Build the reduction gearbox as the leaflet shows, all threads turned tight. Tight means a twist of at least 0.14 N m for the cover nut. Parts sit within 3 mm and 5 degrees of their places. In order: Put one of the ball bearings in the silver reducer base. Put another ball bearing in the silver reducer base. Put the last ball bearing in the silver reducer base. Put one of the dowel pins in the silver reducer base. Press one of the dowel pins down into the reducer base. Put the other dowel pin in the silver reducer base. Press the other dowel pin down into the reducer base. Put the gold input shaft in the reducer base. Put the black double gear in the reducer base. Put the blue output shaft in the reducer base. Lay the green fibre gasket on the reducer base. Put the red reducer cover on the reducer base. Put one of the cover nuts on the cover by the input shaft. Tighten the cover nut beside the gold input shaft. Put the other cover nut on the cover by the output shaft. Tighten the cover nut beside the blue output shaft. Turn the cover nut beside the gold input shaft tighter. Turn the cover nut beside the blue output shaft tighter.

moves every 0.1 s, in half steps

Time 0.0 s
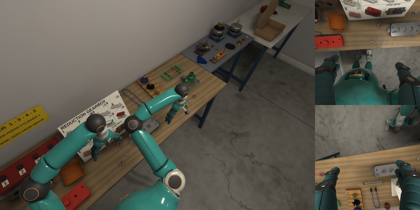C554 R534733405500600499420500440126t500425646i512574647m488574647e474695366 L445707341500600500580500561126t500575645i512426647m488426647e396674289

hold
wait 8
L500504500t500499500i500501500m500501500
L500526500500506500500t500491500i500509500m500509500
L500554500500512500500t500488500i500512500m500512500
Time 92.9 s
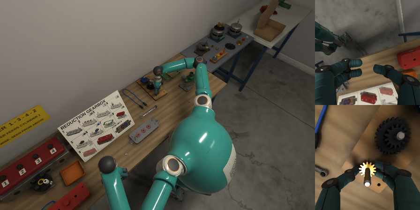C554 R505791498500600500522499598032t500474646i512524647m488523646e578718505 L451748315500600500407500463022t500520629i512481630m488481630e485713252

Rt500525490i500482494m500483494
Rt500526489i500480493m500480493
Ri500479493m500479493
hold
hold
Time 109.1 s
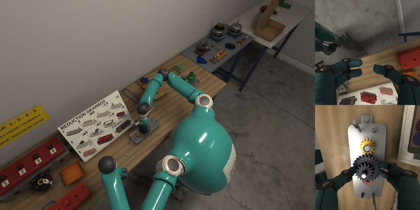C554 R481785410498600499429499570051t500466645i512535646m488534646e515719477 L451748315500600500407500463022t500520629i512481630m488481630e485713252

R502478500
R500486500
hold
hold
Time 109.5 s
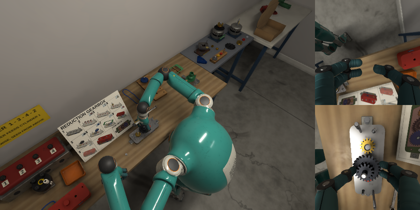C554 R481783410498600500429499570051t500466645i512535646m488534646e516718477 L451748315500600500407500463022t500520629i512481630m488481630e485713252

R496496500492496494500
R492496502486492488500
R490498504486490486500t500528491i500480496m500480497
R492500504488490486500
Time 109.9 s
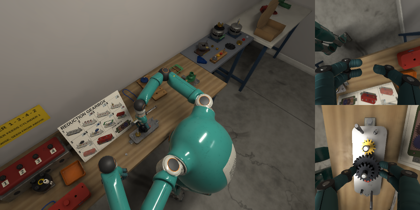C554 R480783411507599491425511566051t500466645i512535646m488535646e516721479 L451748315500600500407500463022t500520629i512481630m488481630e485713252

R494498500492494492500
hold
hold
hold
hold
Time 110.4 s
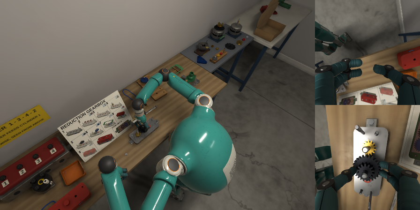C554 R479783411509599489425514564051t500466645i512535646m488535647e516722479 L451748315500600500407500463022t500520629i512481630m488481630e485713252

R502504502502502500500
R504508502502502498500
R504510502502500498500
R502510500
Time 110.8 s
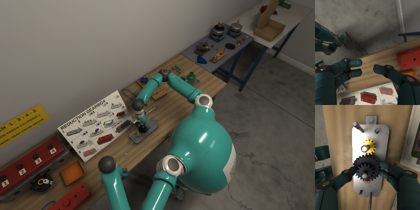C554 R480785411510599490425514565051t500466645i512535646m488535647e516723479 L451748315500600500407500463022t500520629i512481630m488481630e485713252

R500510500
R500512500
R500512500e500500500
R500512500
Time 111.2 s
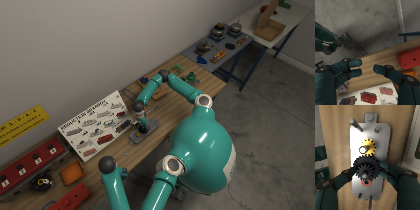C554 R480788411510599490425514565051t500467645i512535646m488535647e516724479 L451748315500600500407500463022t500520629i512481630m488481630e485713252

R500506500
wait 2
Rt500521494i500484497m500484497
Rt500507498i500494499m500494499
R500500500t500499500i500501500m500501500
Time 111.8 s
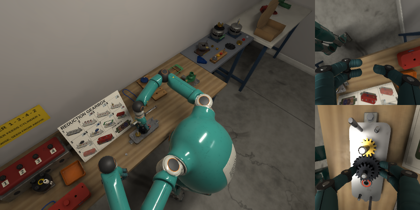C554 R480788411510599490425514565052t500466645i512535646m488535647e516724479 L451748315500600500407500463022t500520629i512481630m488481630e485713252

R502498500t500498500i500502500m500502500
R502496500t500497500i500504500m500504500
R500496500t500499500i500501500m500501500
R500488500t500494500i500504500m500504500
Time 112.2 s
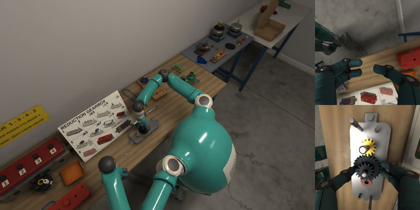C554 R480787411510599490425514565057t500464645i512538646m488538647e516724479 L451748315500600500407500463022t500520629i512481630m488481630e485713252

R500480500t500489500i500509500m500509500
R500470500t500489501
R500462500t500497501i500502500m500502500
R500444502500502500500t500496500i500503500m500504500
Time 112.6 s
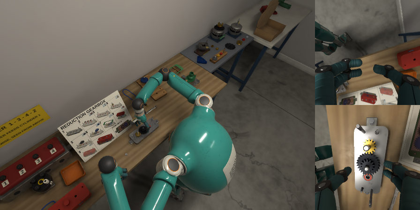C554 R480780411510599490425514565074t500454646i512545647m488545647e516721479 L451748315500600500407500463022t500520629i512481630m488481630e485713252

R500430512500506500500t500497500
R499438550500520500500i500503500
R498456592502538500500e561470551
R498474618502556500500
